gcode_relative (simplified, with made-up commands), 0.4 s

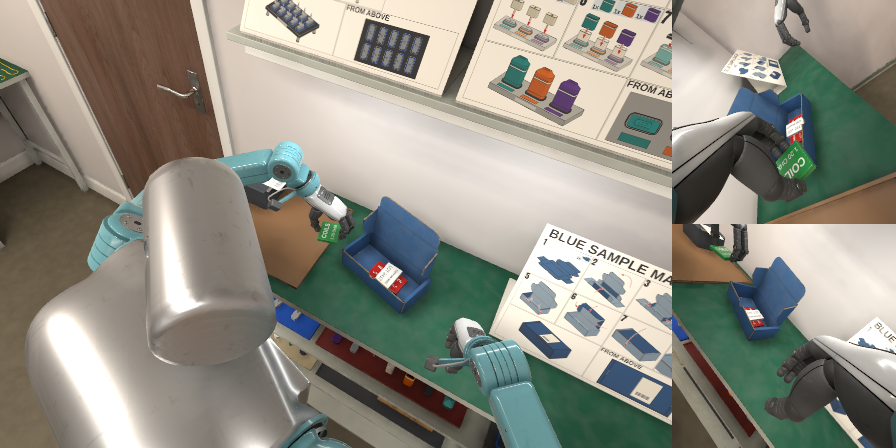R 434 -224 972, -7 5 -100, 87 49 -4, 35, tips 15 22 124, 21 72 126, 4 72 125. L 481 174 968, 8 4 -100, -50 86 0, 45, tips 15 -15 124, 21 -75 125, 4 -74 126. Base. Camera 17 -292 1741, 48 46 -75, 72 -69 3

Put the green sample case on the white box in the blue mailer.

T1 G91 G1 X0.0 Y0.0 Z0.0 A0.0 B0.0 C0.0 S35.0
T2 G91 G1 X17.9 Y-105.8 Z7.3 A0.1 B-0.1 C-18.4 S29.9
